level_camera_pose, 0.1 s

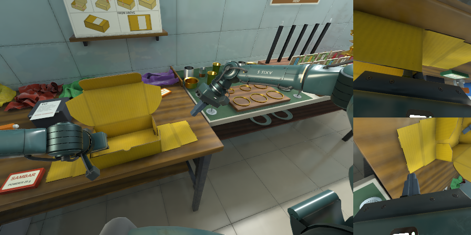R 72 382 486, -60 80 -6, -76 -59 -27, 0. L -275 411 326, -19 82 54, -94 0 -33, 2. Base. Camera 438, 0 64 77, 100 0 0
R518595372440580494424441473000 L431603332481582554406500467002 B500500500

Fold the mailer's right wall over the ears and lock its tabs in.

R518597371440580494424441473000 L431603331485582556406506467000
